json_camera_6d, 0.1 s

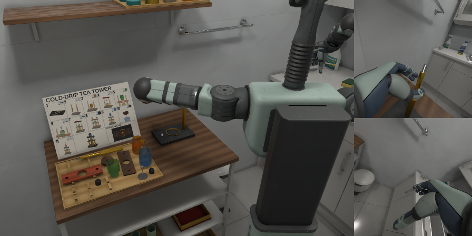R 609 -224 1242, 0 86 52, 1 -52 86, 81, tips 13 -10 103, 18 89 104, 3 90 105, -11 90 102. L 31 -87 1465, 87 45 22, -5 51 -86, 30, tips 12 -18 104, 19 -61 106, 5 -61 105, -8 -34 55. Base. Camera 879, 0 -85 -52
{"right": {"position": [0.609, -0.224, 1.242], "rotation": [-1.000, -0.010, 0.009, 0.013, -0.518, 0.855], "gripper": 0.081, "thumb": [0.013, -0.010, 0.103], "index": [0.018, 0.089, 0.104], "middle": [0.003, 0.090, 0.105], "ring": [-0.011, 0.090, 0.102]}, "left": {"position": [0.031, -0.087, 1.465], "rotation": [0.496, -0.737, -0.459, -0.046, 0.506, -0.861], "gripper": 0.030, "thumb": [0.012, -0.018, 0.104], "index": [0.019, -0.061, 0.106], "middle": [0.005, -0.061, 0.105], "ring": [-0.008, -0.034, 0.055]}, "base": [0.000, 0.000, 0.000]}

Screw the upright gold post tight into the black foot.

{"right": {"position": [0.609, -0.224, 1.242], "rotation": [-1.000, -0.010, 0.008, 0.013, -0.518, 0.855], "gripper": 0.081, "thumb": [0.013, -0.010, 0.103], "index": [0.018, 0.089, 0.104], "middle": [0.003, 0.090, 0.105], "ring": [-0.011, 0.090, 0.102]}, "left": {"position": [0.032, -0.105, 1.455], "rotation": [0.657, -0.655, -0.375, 0.007, 0.502, -0.865], "gripper": 0.030, "thumb": [0.013, -0.018, 0.105], "index": [0.019, -0.061, 0.105], "middle": [0.005, -0.061, 0.105], "ring": [-0.009, -0.034, 0.055]}, "base": [0.000, 0.000, 0.000]}
